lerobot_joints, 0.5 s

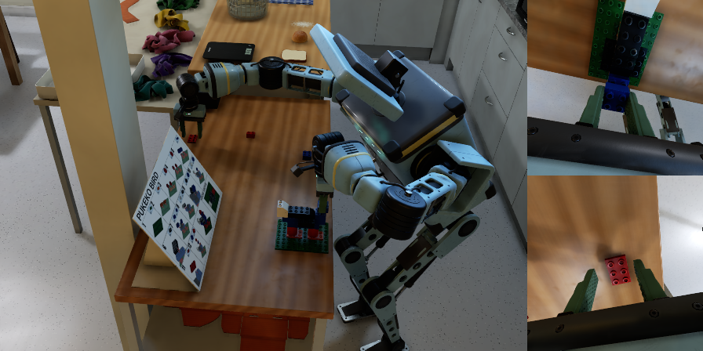R joints 121 50 -92 51 90 -88 -64, 620 -516 34, -1 -1 -100, 90 -43 0, 52. L joints 144 35 -96 127 108 -85 66, 376 113 140, 0 0 -100, -42 -91 0, 30. Torso joints 330. Base. Camera 937 1139 1164, -27 -73 -62, -94 33 1
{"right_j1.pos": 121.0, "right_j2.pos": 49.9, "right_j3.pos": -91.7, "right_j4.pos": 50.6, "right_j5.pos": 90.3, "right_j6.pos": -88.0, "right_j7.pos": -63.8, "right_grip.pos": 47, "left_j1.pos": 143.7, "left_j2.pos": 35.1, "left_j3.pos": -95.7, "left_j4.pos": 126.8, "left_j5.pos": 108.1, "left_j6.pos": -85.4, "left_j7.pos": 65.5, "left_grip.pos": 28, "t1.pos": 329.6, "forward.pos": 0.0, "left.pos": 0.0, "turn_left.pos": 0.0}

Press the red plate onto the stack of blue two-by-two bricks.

{"right_j1.pos": 119.5, "right_j2.pos": 49.5, "right_j3.pos": -91.5, "right_j4.pos": 49.3, "right_j5.pos": 90.1, "right_j6.pos": -86.6, "right_j7.pos": -65.2, "right_grip.pos": 47, "left_j1.pos": 143.2, "left_j2.pos": 34.5, "left_j3.pos": -96.0, "left_j4.pos": 126.8, "left_j5.pos": 107.4, "left_j6.pos": -85.0, "left_j7.pos": 65.9, "left_grip.pos": 0, "t1.pos": 329.6, "forward.pos": 0.0, "left.pos": -0.1, "turn_left.pos": 0.0}
